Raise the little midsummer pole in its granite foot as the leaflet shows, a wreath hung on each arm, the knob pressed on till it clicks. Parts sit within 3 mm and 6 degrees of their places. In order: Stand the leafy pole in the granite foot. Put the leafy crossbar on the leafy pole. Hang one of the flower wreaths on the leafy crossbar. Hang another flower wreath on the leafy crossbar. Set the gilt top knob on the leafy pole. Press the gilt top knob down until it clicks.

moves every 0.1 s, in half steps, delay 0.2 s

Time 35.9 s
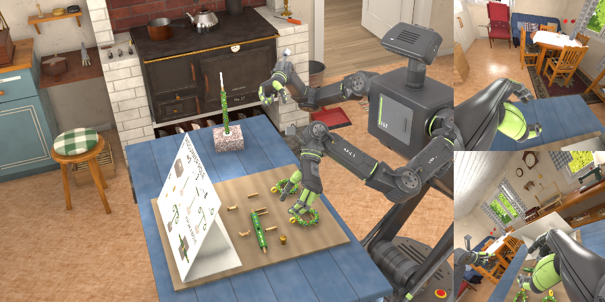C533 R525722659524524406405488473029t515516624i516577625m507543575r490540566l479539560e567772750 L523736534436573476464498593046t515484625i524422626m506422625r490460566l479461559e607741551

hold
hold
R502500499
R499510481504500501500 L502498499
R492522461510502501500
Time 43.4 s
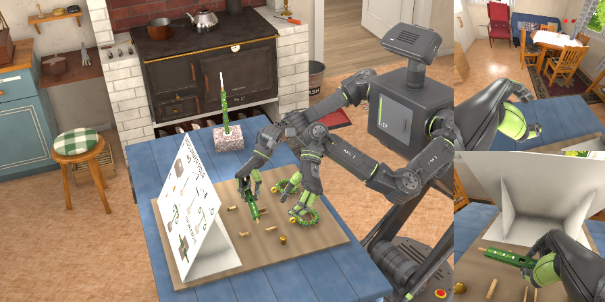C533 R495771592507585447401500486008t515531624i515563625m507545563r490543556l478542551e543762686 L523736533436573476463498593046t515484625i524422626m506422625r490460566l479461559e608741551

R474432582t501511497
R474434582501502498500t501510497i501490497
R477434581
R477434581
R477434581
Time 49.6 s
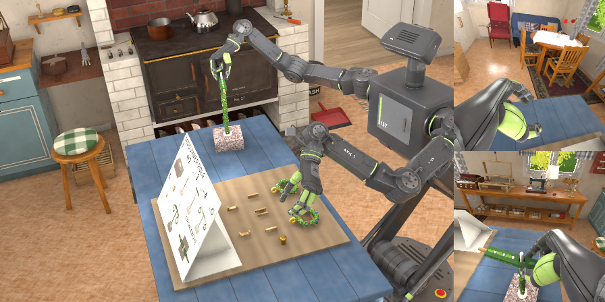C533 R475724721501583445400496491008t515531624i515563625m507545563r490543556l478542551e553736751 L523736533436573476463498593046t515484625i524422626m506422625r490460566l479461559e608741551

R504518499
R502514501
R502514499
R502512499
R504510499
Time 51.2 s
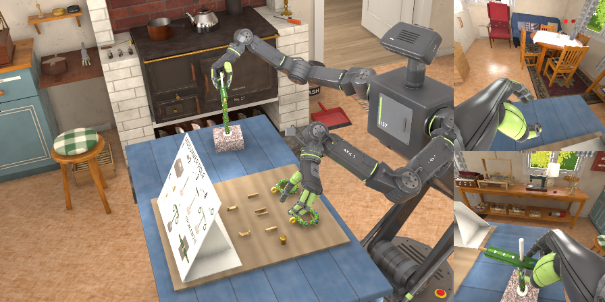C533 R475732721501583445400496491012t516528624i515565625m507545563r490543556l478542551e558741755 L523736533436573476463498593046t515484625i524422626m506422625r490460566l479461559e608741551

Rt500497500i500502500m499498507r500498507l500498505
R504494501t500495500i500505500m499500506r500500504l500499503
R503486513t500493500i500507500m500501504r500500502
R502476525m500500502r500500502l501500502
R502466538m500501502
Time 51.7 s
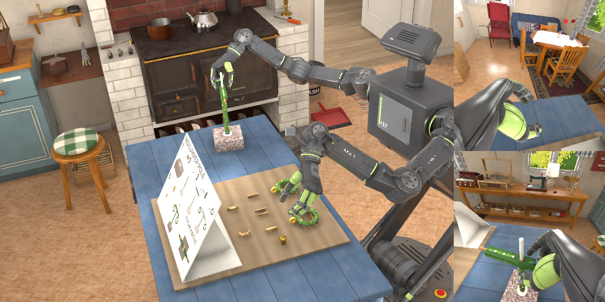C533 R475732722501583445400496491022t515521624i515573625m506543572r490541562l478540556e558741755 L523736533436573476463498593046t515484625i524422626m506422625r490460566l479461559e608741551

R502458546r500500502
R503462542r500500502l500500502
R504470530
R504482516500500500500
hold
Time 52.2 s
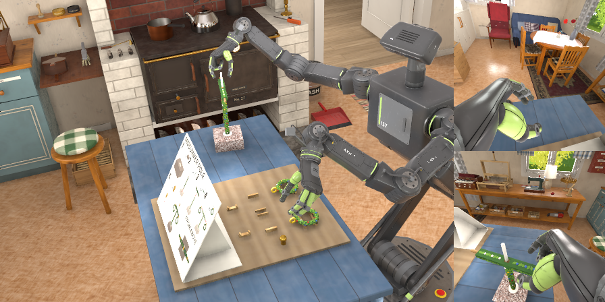C533 R475723732501583444400496491030t515516624i515578625m506544574r490541565l479539559e555734752 L523736533436573476463498593046t515484625i524422626m506422625r490460566l479461559e608741551

hold
hold
Rt500497501i501504501m500500504
Rt499489501i503513501m499505522
Rt500480500i505522500m499528543
Rt500477498i506522498m500551543
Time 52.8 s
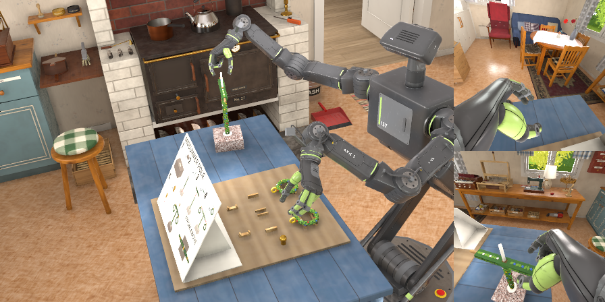C533 R475722734502583444400496491033t515514625i516580626m506544577r490541566l478539560e554733751 L523736533436573476463498593046t515484625i524422626m506422625r490460566l479461559e608741551

Rt500483498i506512499m501554526
Rt500491498i504507498m502537507
hold
hold
Ri500501500
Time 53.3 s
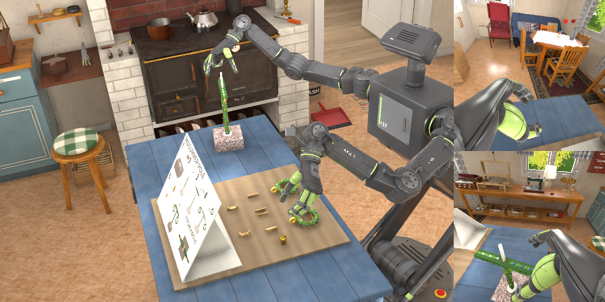C533 R475722734501583444400496491096t515488623i524605624m506603626r490541566l478539560e554733751 L523736533436573476463498593046t515484625i524422626m506422625r490460566l479461559e608741551

hold
hold
hold
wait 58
R512482493505500505500t500504501i500497501m500497500
R522464487511500511500t500517501i500488501m500488500
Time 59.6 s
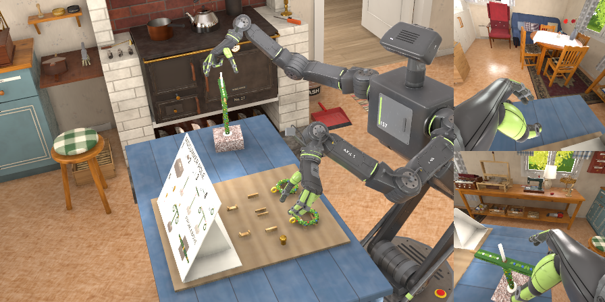C533 R475722734501583444400496491096t515488623i524606624m507606625r490541566l478539560e554733751 L523736533436573476463498593046t515484625i524422626m506422625r490460566l479461559e608741551

R532446480518500519500t500517501m500488500
R540432473521498524500t500513500i500488500m500488500
R546426467522498525500t500513500i500489500m500488500
R550428461524498527500t500508500i500488500m500488500
R555438448524494527500t500508500i500489500m500488500
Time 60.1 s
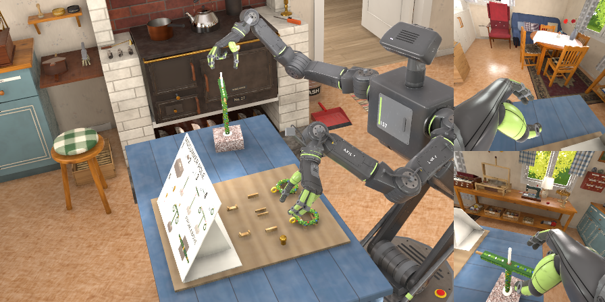C533 R480712730491588454402484490073t515505624i524593625m507593625r490541566l478539560e556732753 L523736533436573476463498593046t515484625i524422626m506422625r490460566l479461559e608741551

R561452435525490523500t500505500i500495500m500495500
R560482421521486516500i500495500m500495500
R557512412516482510500t500499500i500499500m500499500e501510502
R551534410512478503500t500505500i500496500m500496500r500500499l500500499e503514505
R546544411509478498500t500501500i500498500m500498500r500499500l501500500e501516504
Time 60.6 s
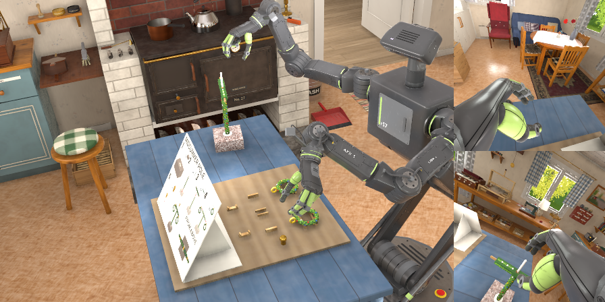C533 R494700716473592473408467478048t515516624i524579626m506579625r490541566l478539560e556730753 L523736533436573476463498593046t515484625i524422626m506422625r490460566l479461559e608741551

R544548412507478498500t500507499i500496499m500496499l501500499e499518496
R544548412507478498500t500499500i500500499m500501500l500500501
R544546410507480498500i500501500m500501500
R544546410507480498500
R546548411507480498500
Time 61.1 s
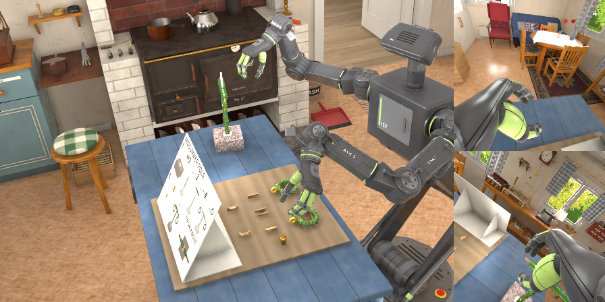C533 R506712692477595478415469457039t515520624i524574625m506575625r490540566l479539559e556735753 L523737533436573476463498593046t515484625i524422626m506422625r490460566l479461559e608741551

R546546413507480498500
R546546413509478498500
R544548410509478498500
R544548410507480496500
R546546411507480498500
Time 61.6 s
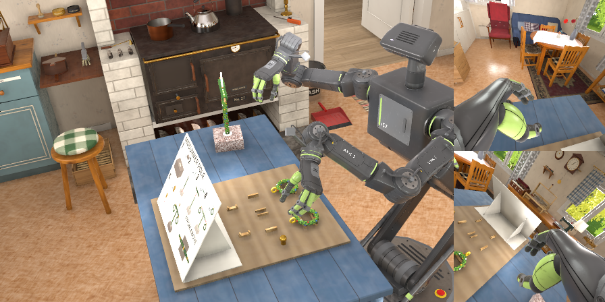C533 R518725669482597481424474440044t515518624i524576625m506576625r490540566l478539560e549739744 L523736533436573476463498593046t515484625i524422626m506422625r490460566l479461559e608741551

R546546411509480498500
R546548411509480498500
R546548413509480498500
R546548413506478500500
R544546410506478500500
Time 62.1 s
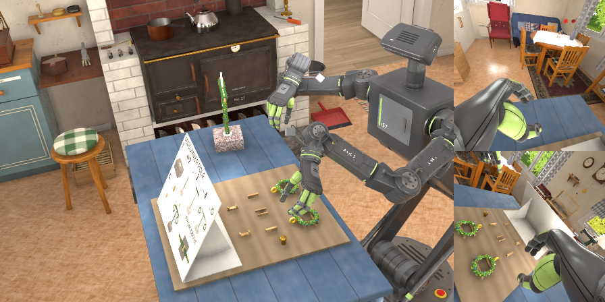C533 R529739645488598486436481425044t515518624i524576625m506576625r490540566l478539560e541744727 L523736533436573476463498593046t515484625i524422626m506422625r490460566l479461559e607741551

R542548410508478500500
R538550411509474504500
R534550412508470508500
R529548415508468510500
R523546421507468512500
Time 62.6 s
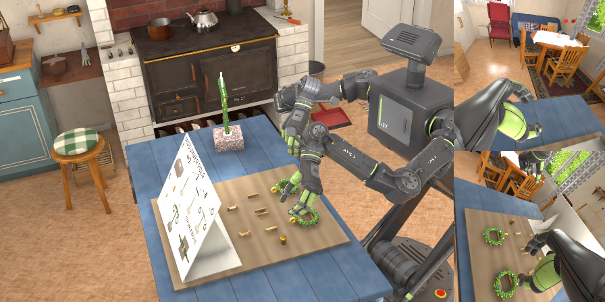C533 R540752621490599492454488412044t515518624i524576625m506576625r490540566l478539560e538749707 L523736533436573476463498593046t515484625i524422626m506422625r490460566l479461559e608741551

R517542428506466516500
R511540435506466516500
R508538438504466516500
R508536438504466516500
R508536438504466518500
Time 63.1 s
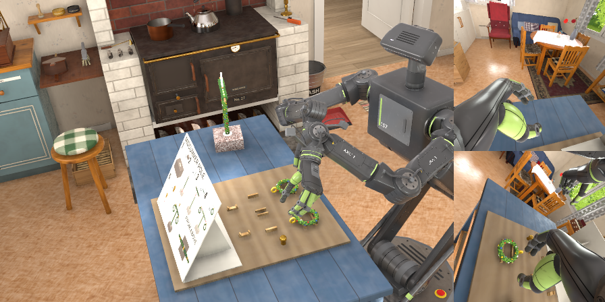C533 R545765600481598495484492402044t515518624i524576625m506576625r490540566l478539560e539753691 L523736533436573476463498593046t515484625i524422626m506422625r490460566l479461559e608741551

R508536440504468518500
R507534444504468516500
R507530450505472514500
R506522460503478511500
R505516474502484507500
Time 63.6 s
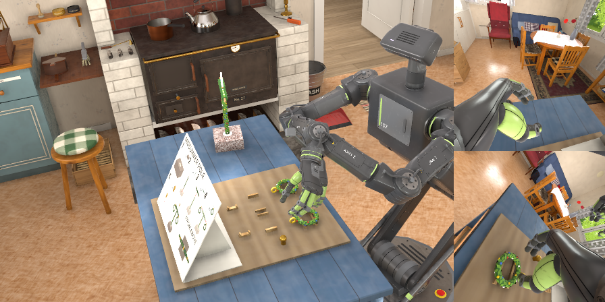C533 R546775583469595492516497401044t515518624i524576625m506576625r490540566l478539560e542755679 L523736533436573476463498593046t515484625i524422626m506422625r490460566l479461559e608741551

R503506488
R502500499499498502500
hold
hold
hold
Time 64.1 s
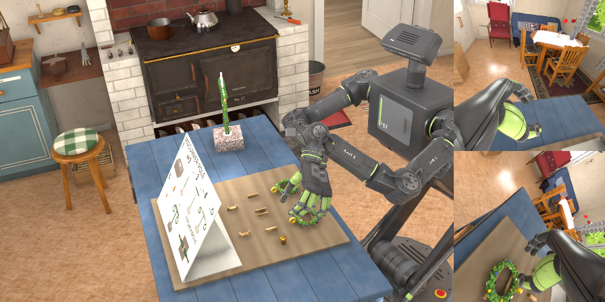C533 R547779576464593490528500404044t515518624i524576625m506576625r490540566l478539560e544755674 L523736533436573476463498593046t515484625i524422626m506422625r490460566l479461559e608741551

hold
R499498504
R498498506
hold
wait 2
R500508500t500505500i500495500m500496500
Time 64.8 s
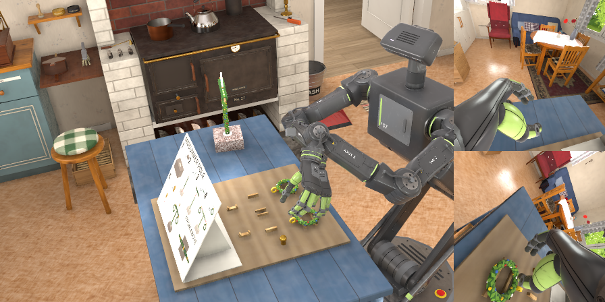C533 R547779577464593490528500404044t515518624i524576625m506576625r490540566l478539560e544755675 L523736533436573476463498593046t515484625i524422626m506422625r490460566l479461559e608741551

R498522499
R496532501i500495500m500496500
R496536501t500504500i500496500m500496500
R494536500t500501500i500499500m500499500
R496534501t500509498i500496499m500496499r500501499l501500498
R496526501t500503500i500498500m500499500r500501500l501500499
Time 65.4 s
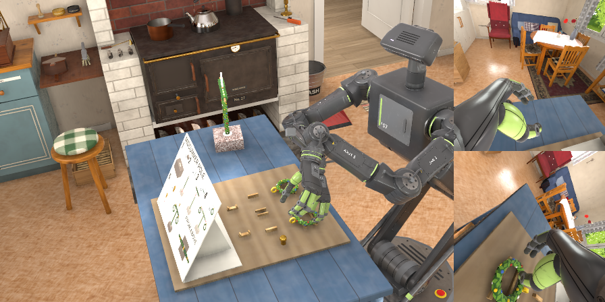C533 R546786576464593490528500404033t515523624i524570625m506571625r490540566l478539560e545759675 L523736533436573476463498593046t515484625i524422626m506422625r490460566l479461559e608741551

R498518501t501510498i499494499m500495499r500501498l500500498
R499508502t500501500i500499500m500499500r500500501l500500501
Rt500496501i500502501m500500501
R502498501
hold
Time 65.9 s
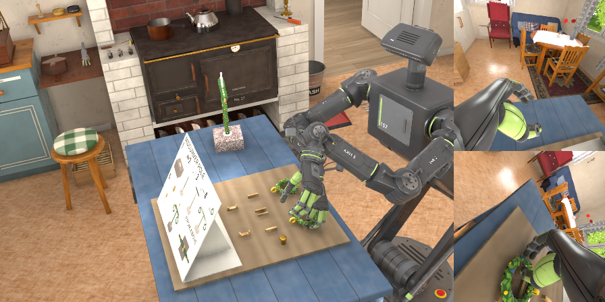C533 R545793576464593490528500404020t516531623i523565624m506567624r490541565l479540558e546762676 L523736533436573476463498593046t515484625i524422626m506422625r490460566l479461559e608741551

hold
hold
Rt500505500i500494500m500495500
hold
Rt500505500i500493500m500494500
Rt500504500i500493500m500494500
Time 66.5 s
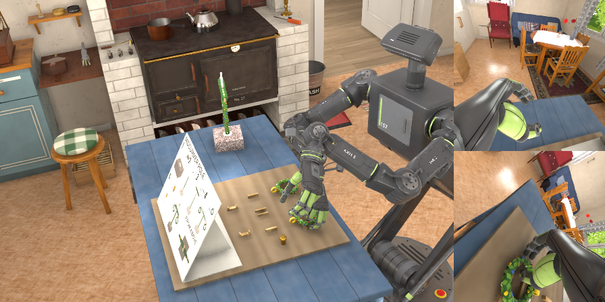C533 R545793576464593490528500404023t515528624i524566626m506566626r490540566l479539560e546762676 L523736533436573476463498593046t515484625i524422626m506422625r490460566l479461559e608741551

Rt500504500i500493500m500494500
Rt499504500i500493500m500494500
Rt499505500i500493499m500494500
Rt500502499i500497499m500499499
Rt501509497i499496498m500497498r500500499l500500499
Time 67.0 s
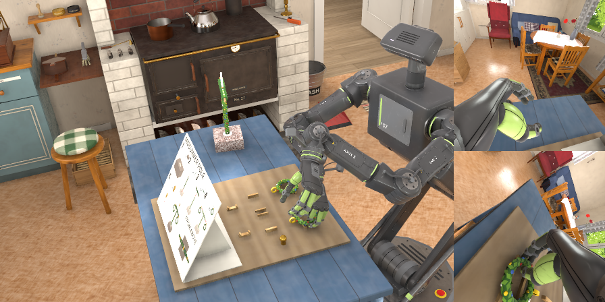C533 R545793576464593490528500404009t515533625i524556626m506557626r490540566l479539560e546762676 L523736533436573476463498593046t515484625i524422626m506422625r490460566l479461559e608741551

Rt502516494i498494497m499494496r500500497l500500497
Rt502516495i498493497
Rt502512496m499494497r500500497l501500497
R501492502t501511497r500500497l501501498e498490501
R501480502i499494498l501501498
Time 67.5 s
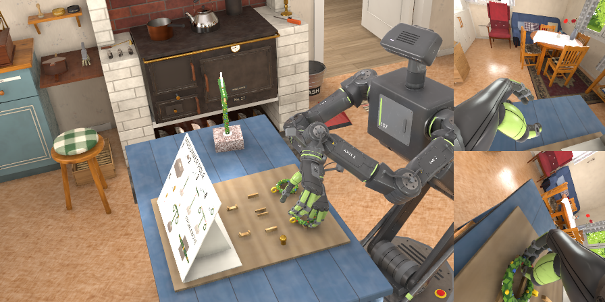C533 R545793576464593490528500404006t515535624i524555626m506557625r490540563l479540557e546762676 L523736533436573476463498593046t515484625i524422626m506422625r490460566l479461559e608741551

R499468502r500500497l500500498
R501460502
R501456502m500495498r500501497l500500498
R501460502
R501472502
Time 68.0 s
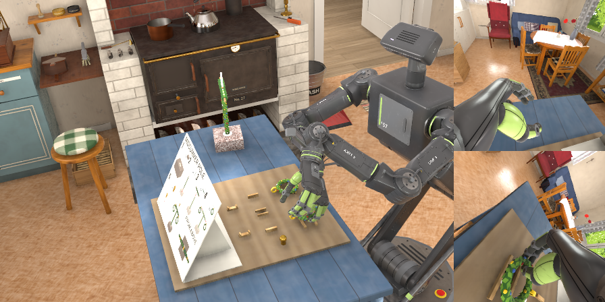C533 R545786576464593490528500404006t515535624i524555626m506556625r490540559l479540554e545758676 L523737533436573476463498593046t515484625i524422626m506422625r490460566l479461559e608741551

Rr499501498l500501498
hold
R502498501
hold
R499490510498500501500
